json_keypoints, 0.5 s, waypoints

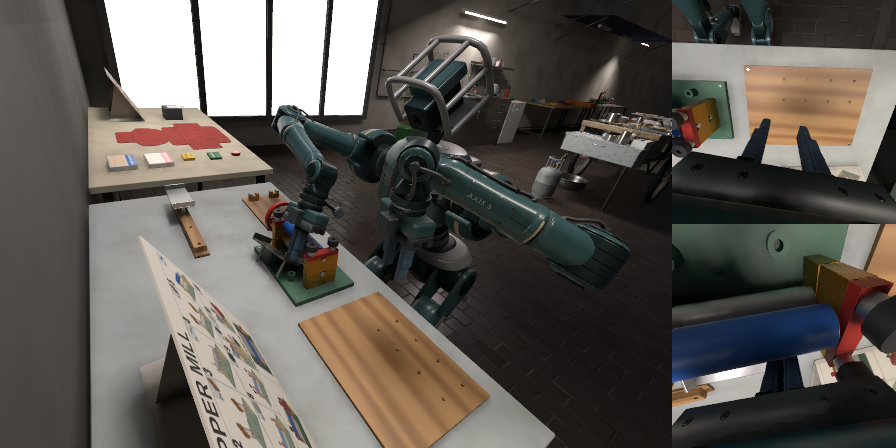R 475 23 73, 40 16 -90, -14 98 11, 3. L 387 265 174, -1 0 -100, 20 98 0, 38. Base. Camera 790 593 522, -53 -70 -48, -82 56 11
{"right": {"points": [426.6, 3.7, 181.1, 476.7, 11.0, 71.7, 473.6, 34.0, 74.3]}, "left": {"points": [388.5, 264.6, 293.7, 393.2, 293.6, 173.8, 381.4, 236.9, 173.7]}, "base": [0.0, 0.0, 0.000]}

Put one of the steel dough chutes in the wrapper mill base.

{"right": {"points": [450.8, 6.8, 204.0, 500.2, 15.5, 94.6, 497.6, 35.3, 96.8]}, "left": {"points": [388.6, 264.9, 293.6, 393.3, 293.8, 173.7, 381.5, 237.1, 173.5]}, "base": [0.0, -0.1, 0.000]}
